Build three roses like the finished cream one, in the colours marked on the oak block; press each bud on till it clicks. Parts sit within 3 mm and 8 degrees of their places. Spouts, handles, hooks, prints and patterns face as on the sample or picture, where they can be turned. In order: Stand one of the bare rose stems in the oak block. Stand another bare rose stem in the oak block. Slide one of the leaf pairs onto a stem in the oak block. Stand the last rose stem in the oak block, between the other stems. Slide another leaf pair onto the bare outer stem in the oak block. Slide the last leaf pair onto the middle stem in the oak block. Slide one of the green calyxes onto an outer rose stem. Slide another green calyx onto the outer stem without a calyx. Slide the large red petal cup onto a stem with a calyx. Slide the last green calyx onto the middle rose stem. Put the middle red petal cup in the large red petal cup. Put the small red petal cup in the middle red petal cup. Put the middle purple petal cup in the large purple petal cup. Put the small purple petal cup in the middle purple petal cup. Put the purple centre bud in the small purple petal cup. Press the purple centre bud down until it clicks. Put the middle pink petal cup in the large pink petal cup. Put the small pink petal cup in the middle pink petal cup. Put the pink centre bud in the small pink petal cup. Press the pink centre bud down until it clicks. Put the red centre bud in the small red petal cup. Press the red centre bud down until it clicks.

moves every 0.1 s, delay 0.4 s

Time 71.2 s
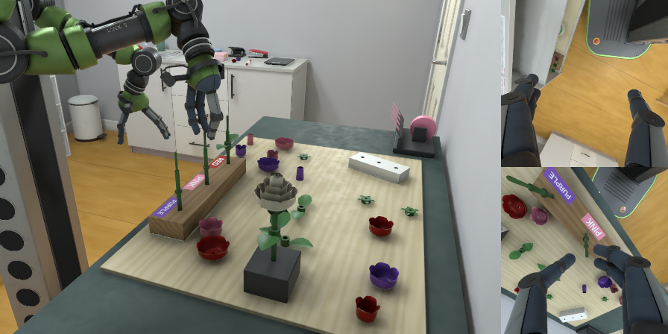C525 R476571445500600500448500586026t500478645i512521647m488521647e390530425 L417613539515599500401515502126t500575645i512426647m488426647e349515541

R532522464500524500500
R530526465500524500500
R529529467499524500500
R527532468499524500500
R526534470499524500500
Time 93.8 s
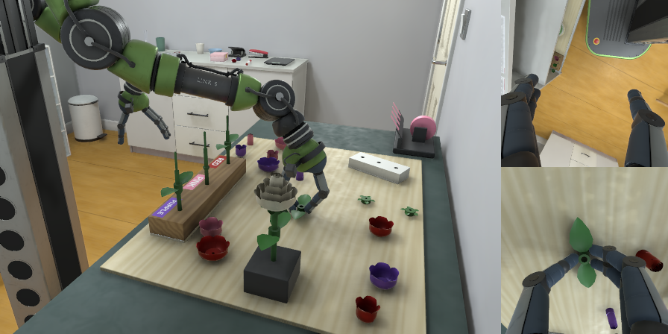C525 R527612433500600500408500538015t500483645i512516646m488516646e431525432 L417613539515599500401515502126t500575645i512426647m488426647e349515541

R466449509
R458448511
R452450512
R448452513
R446455514500499501500
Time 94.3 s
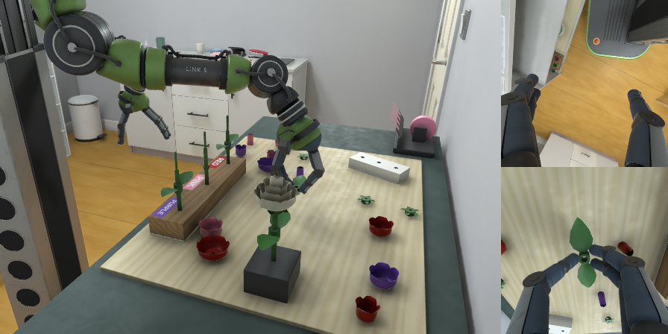C525 R523599434501600500408500538015t500484645i512515647m488516646e423527432 L417613539515599500401515502126t500575645i512426647m488426647e349515541

R444457514
R442460514500499501500
R441463515
R440466515
R439469516500499501500
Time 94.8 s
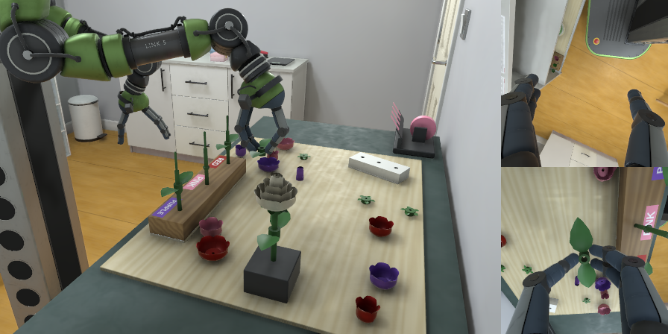C525 R503579440501600500407501538015t500484645i512515647m488516646e404530430 L417613539515599500401515502126t500575645i512426647m488426647e349515541

R443475514
R448483513
R459493510
R472502507
R484506504
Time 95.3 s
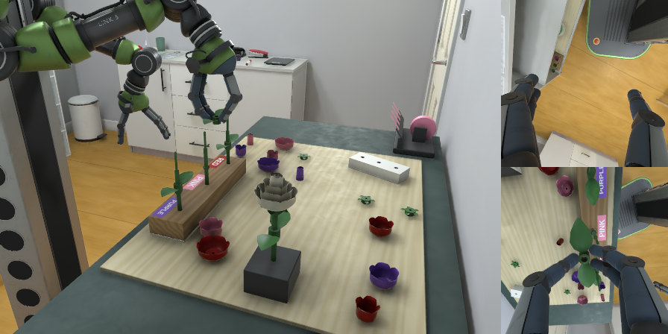C525 R479564446501600500407501537015t500484645i512515647m488516646e386529424 L417613539515599500401515502126t500575645i512426647m488426647e349515541

hold
hold
hold
hold
hold
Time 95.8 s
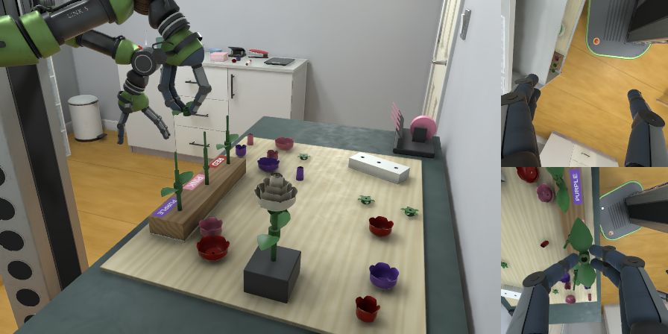C525 R465562450500600500407500536015t500484645i512515647m488516646e376527416 L417613539515599500401515502126t500575645i512426647m488426647e349515541

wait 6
R500500501
R501501501
hold
hold
hold
R503502498
R507504496
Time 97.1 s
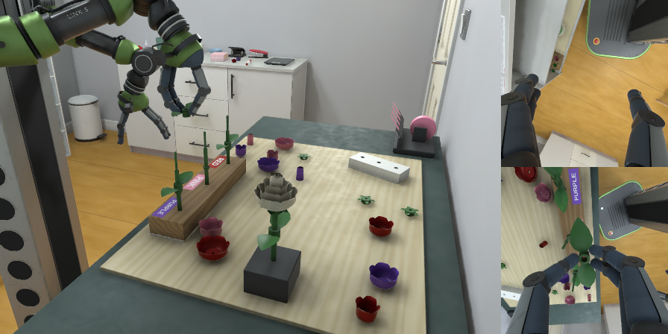C525 R465563450500600500407500536015t500484645i512515647m488516646e376527416 L417613539515599500401515502126t500575645i512426647m488426647e349515541

R515507493
R522509490
R523511489
R521511490500501500500
R514510494
R507510497
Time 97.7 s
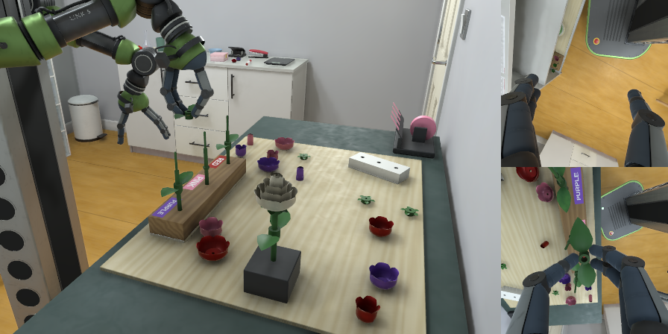C525 R467564449500600500407500536015t500484645i512515647m488516646e376527417 L417613539515599500401515502126t500575645i512426647m488426647e349515541

R502509499500501499500
R500510499
R499513500
R499518500500501500500
R499521500500502500500
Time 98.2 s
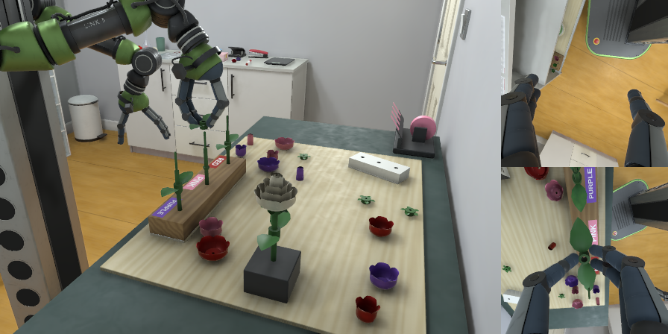C525 R475568446499600500407499537015t500484645i512515647m488515646e380528421 L417613539515599500401515502126t500575645i512426647m488426647e349515541

R500522500
R500518500
R500514500
R499513500
R499515500
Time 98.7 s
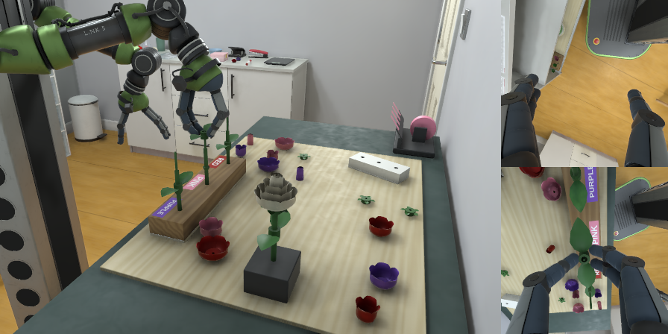C525 R475575446500600500408500538015t500484645i512515647m488515646e379528421 L417613539515599500401515502126t500575645i512426647m488426647e349515541

R499520500
R500525500
R500524500
R500519500
R500511500
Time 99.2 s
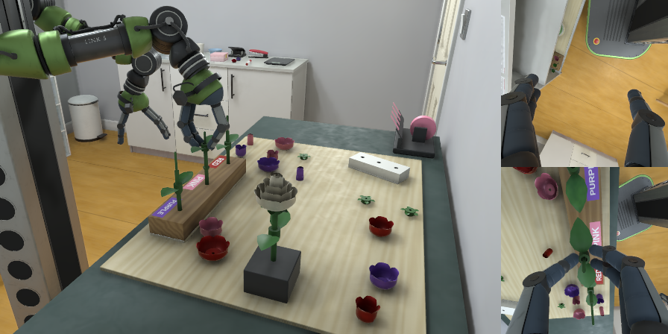C525 R475581446500600500408500539015t500484645i512515647m488515646e379528421 L417613539515599500401515502126t500575645i512426647m488426647e349515541

hold
hold
hold
Rt500501500
Ri500499500m500499500
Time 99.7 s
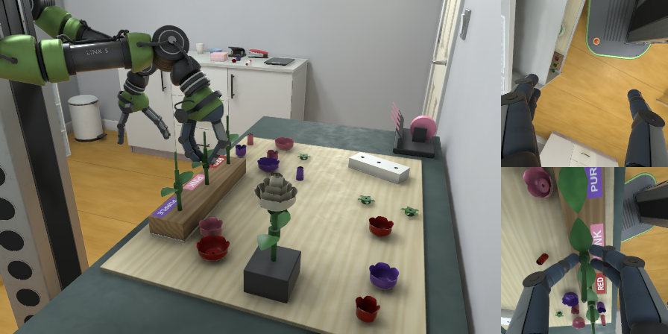C525 R475590446500600500408500539015t500484645i512515647m488515646e379528421 L417613539515599500401515502126t500575645i512426647m488426647e349515541

Rt500499500i500501500m500501500
Rt500498500i500503500m500503500
Rt500497500i500504500m500504500
Rt500496500i500504500m500504500
Ri500503500
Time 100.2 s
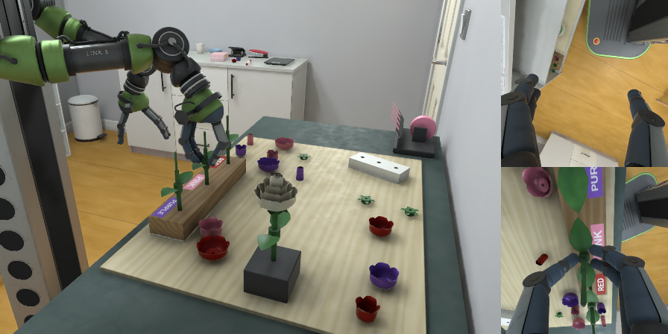C525 R475590446500600500408500539015t500483645i512515647m488516647e379528421 L417613539515599500401515502126t500575645i512426647m488426647e349515541

hold
Rt500496500i500504500m500504500
R499500500t500496500i500504500m500504500
R498498501
R498493501i500502500m500502500
R499486500500501500500
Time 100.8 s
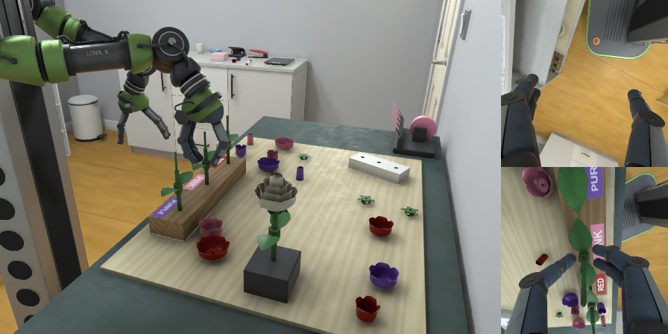C525 R475590446500600500408500539025t500479645i512520647m488520647e379528421 L417613539515599500401515502126t500575645i512426647m488426647e349515541

R500474500500504500500
R502464498500509500500
R510452494500514500500
R519449489500518500500
R534461481500520500500
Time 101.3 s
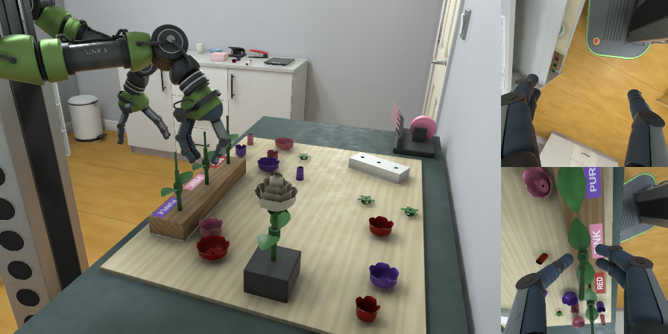C525 R474588446500600500408500540033t500475645i512524647m488524647e378528421 L417613539515599500401515502126t500575645i512426647m488426647e349515541

R546482474500521501500
R552508470500521501500
R551528470500521500500
R543545474499522500500
R533554480499521500500
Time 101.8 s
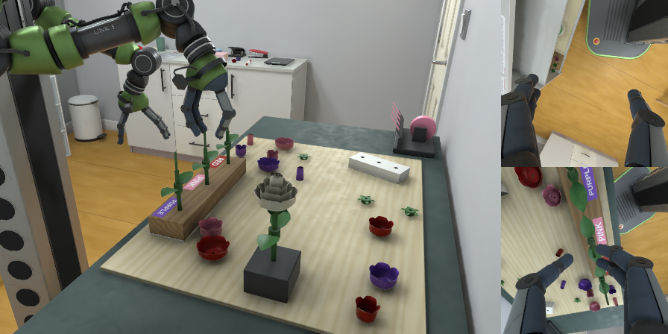C525 R480571443501600500417500556033t500475645i512525647m488525647e385529424 L417613539515599500401515502126t500575645i512426647m488426647e349515541

R520556487499519499500
R509553494499517499500
R502544498500513499500
R499533500500510499500
R499520500500506499500
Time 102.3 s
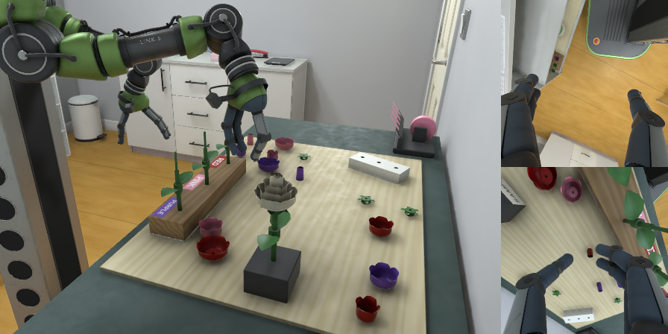C525 R499582432499600500438499578033t500475645i512525647m488525647e403530430 L417613539515599500401515502126t500575645i512426647m488426647e349515541

hold
hold
hold
hold
hold
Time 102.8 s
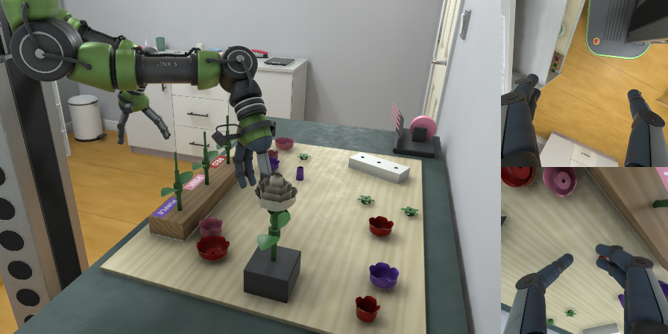C525 R501599430500600500453500588033t500475645i512525647m488525647e409530431 L417613539515599500401515502126t500575645i512426647m488426647e349515541

hold
R498499500
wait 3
B500501501
B504506509
B511516525
